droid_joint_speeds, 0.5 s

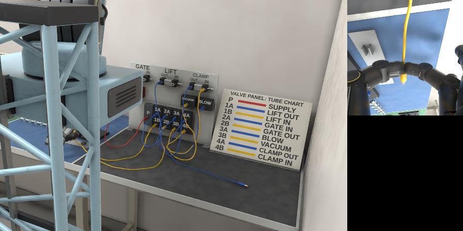R joints -26 69 9 97 -136 -11 -5, 586 421 908, -4 28 -96, -98 16 9, 0, tips 0 -14 158, 30 94 177, 0 7 161, -30 94 176. Torso joints 828. Camera -487 -442 1528, 88 33 -34, 37 -93 6

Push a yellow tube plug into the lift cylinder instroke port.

[0.14, -0.27, -0.15, 0.21, 0.31, 0.01, 0.29, 1.00, 0.000, 0.011, -0.007, 0.000, 0.000, 0.000, 0.000, -0.015, -0.012, 0.000, 0.000, 0.000, -0.001]
